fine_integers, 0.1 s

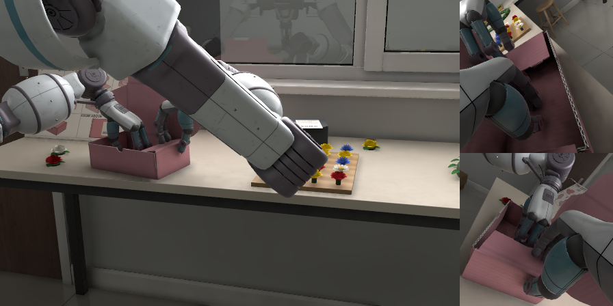R 756 -39 830, 10 26 -96, 30 91 28, 44, tips 21 21 154, 30 86 154, 6 85 151. L 751 96 772, 1 -3 -100, 3 100 -3, 17, tips 21 -42 151, 30 -78 154, 6 -80 154. Base. Camera -550 -611 1199, 92 28 -28, 29 -96 -2
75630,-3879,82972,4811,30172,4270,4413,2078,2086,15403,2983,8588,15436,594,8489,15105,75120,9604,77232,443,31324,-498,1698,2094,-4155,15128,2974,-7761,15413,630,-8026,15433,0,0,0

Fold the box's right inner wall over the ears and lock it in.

75883,-3540,79918,4790,30770,2257,2806,2175,3349,15184,2984,8279,15369,600,8617,15360,75178,9666,74934,455,31426,-711,2386,2139,-3656,15348,2995,-7984,15480,629,-7996,15391,-2,1,-1
